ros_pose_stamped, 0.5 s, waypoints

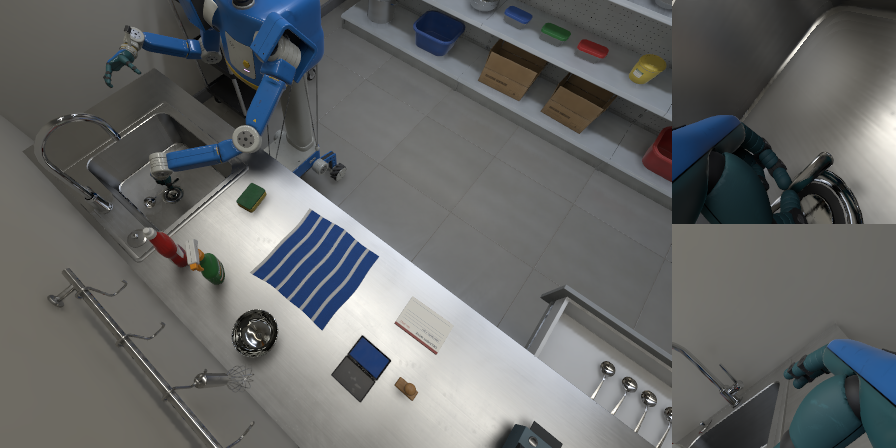R 485 -315 1012, 28 95 -10, 96 -29 -1, 96, tips 15 -12 123, 21 106 124, 4 106 125. L 662 35 768, 18 14 -97, -9 99 12, 0, tips 18 -33 107, 20 -50 107, 7 -44 68. Base. Camera 738 1041 1951, -32 -28 -90, -66 75 1
right_pose: {position: {x: 0.4847, y: -0.3149, z: 1.0121}, orientation: {x: -0.597, y: -0.442, z: -0.535, w: 0.402}}
right_gripper: {position: 0.0960}
right_thumb: {thumb_x: 0.0150, thumb_y: -0.0120, thumb_z: 0.1231}
right_index: {index_x: 0.0212, index_y: 0.1056, index_z: 0.1243}
right_middle: {middle_x: 0.0040, middle_y: 0.1063, middle_z: 0.1253}
left_pose: {position: {x: 0.6625, y: 0.0353, z: 0.7681}, orientation: {x: -0.039, y: 0.993, z: 0.066, w: 0.092}}
left_gripper: {position: 0.0000}
left_thumb: {thumb_x: 0.0182, thumb_y: -0.0333, thumb_z: 0.1073}
left_index: {index_x: 0.0199, index_y: -0.0504, index_z: 0.1071}
left_middle: {middle_x: 0.0066, middle_y: -0.0438, middle_z: 0.0679}
base: {forward: 0.0000, left: 0.0000, turn_left: 0.000}

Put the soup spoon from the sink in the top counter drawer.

right_pose: {position: {x: 0.4842, y: -0.3139, z: 1.0119}, orientation: {x: -0.597, y: -0.442, z: -0.535, w: 0.401}}
left_pose: {position: {x: 0.6627, y: 0.0359, z: 0.7804}, orientation: {x: -0.039, y: 0.993, z: 0.066, w: 0.092}}
left_thumb: {thumb_x: 0.0173, thumb_y: -0.0396, thumb_z: 0.1022}
left_index: {index_x: 0.0205, index_y: -0.0430, index_z: 0.1026}
left_middle: {middle_x: 0.0066, middle_y: -0.0447, middle_z: 0.0649}
